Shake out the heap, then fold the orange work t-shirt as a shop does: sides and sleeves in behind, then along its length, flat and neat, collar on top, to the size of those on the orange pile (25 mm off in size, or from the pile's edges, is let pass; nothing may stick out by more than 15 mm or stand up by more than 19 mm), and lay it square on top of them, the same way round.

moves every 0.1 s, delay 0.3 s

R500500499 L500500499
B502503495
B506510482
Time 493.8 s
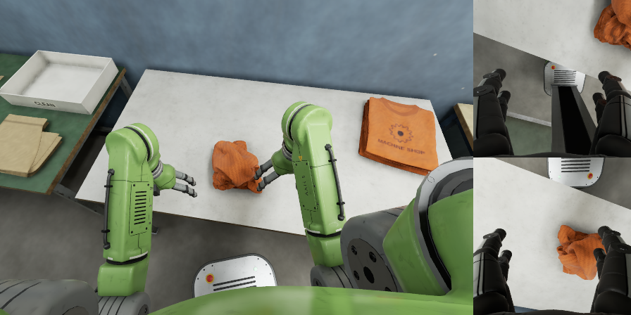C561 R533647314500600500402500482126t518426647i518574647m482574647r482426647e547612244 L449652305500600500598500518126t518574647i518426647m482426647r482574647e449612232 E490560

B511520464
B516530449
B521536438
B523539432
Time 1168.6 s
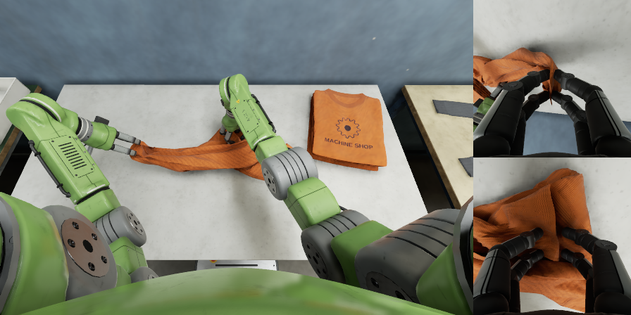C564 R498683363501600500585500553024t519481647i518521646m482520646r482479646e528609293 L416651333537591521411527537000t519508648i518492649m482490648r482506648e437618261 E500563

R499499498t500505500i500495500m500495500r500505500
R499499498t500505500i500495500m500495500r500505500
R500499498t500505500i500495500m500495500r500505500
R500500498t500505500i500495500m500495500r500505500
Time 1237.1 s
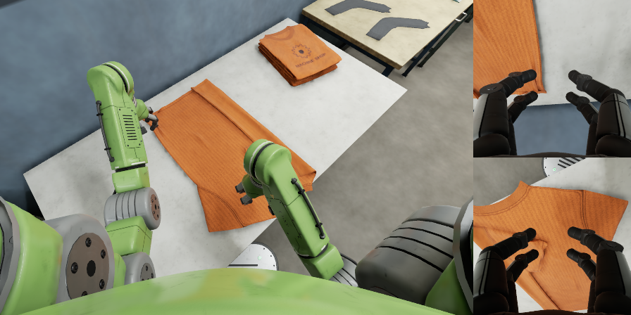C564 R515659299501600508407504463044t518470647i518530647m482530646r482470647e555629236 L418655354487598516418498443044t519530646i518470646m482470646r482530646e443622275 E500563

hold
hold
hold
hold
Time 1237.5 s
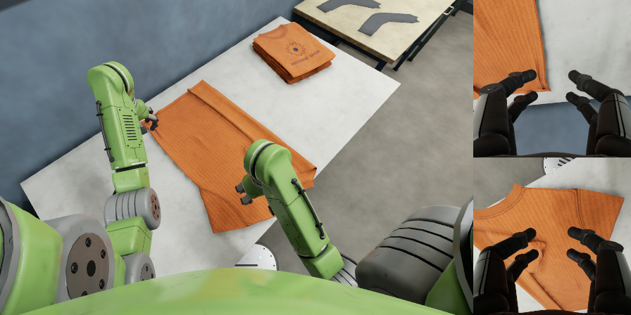C564 R515659299501600508407504463044t518470647i518530647m482530646r482470647e555629236 L418655354487598516418498443044t519530646i518470646m482470646r482530646e443622275 E500563

hold
R486506493499500500500t500502500i500498500m500498500r500502500 L494508508499498499500
R474512486498500500500t500504500i500494499m500495500r500506499e500503506 L490516516498496497500
R468515484498500500500t500501500i500498500m500499500r500501500e499501507 L488520521497495497500
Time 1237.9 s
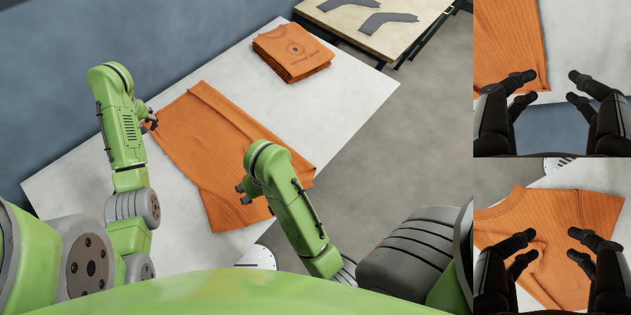C564 R514659299500600508407503463044t518470647i518530647m482530646r482470647e553629236 L417655354487598516418498443044t519530646i518470646m482470646r482530646e442622275 E500563

R468516484498500500500m500499500e498501507 L488519521497496497500
R468515483498500501500t500499500m500501500e495502508 L488519520498496497500e494498514
R468515482497500501500i500501500 L488519519498495497500
R468514482 L488519520498495497500
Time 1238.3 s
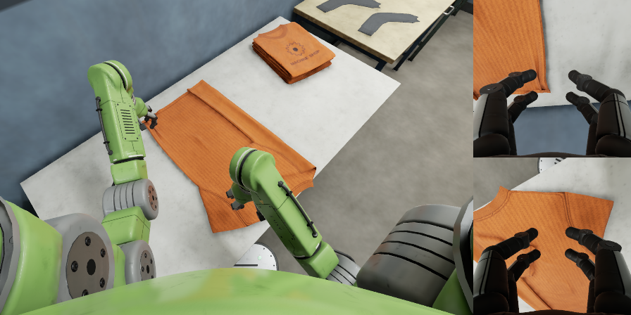C564 R506663295501600506407503463038t518473646i518527647m482527646r482474646e554630238 L414660360489599512421499439044t519530646i518470646m482470646r482530646e440621281 E500563

R469515483498500501500 L488518521498495497500
R471516485497500501500 L489519519498496497500
R474517487497500501500 L490520517498496497500
R480518489 L492521514498497497500
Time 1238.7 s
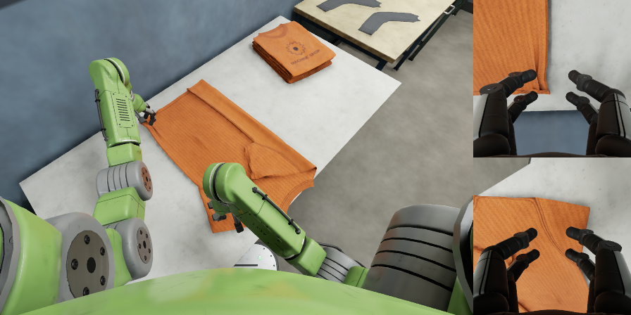C564 R493669288501600503407503463040t518472646i518528647m482528646r482472647e550631242 L409668368493599507425500434044t519530646i518470646m482470646r482530646e436618291 E500563

R485520491e496503502 L494521511498499498500
R490520493 L497520507498500498500
R494519494 L499518505499500498500
R497515497 L499514503
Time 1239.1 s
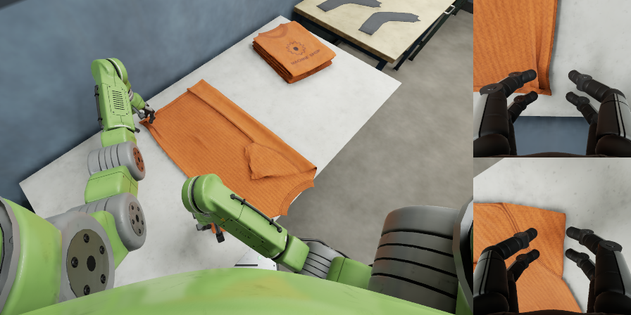C564 R482676282501600500407501463040t518472646i518528647m482528646r482472647e546635245 L405677375497600503429500430044t519530646i518470646m482470646r482530646e431612300 E500563

R499511498 L500510502
R500508498 L500507500500500500500
R501506499 L501505499
L501502499
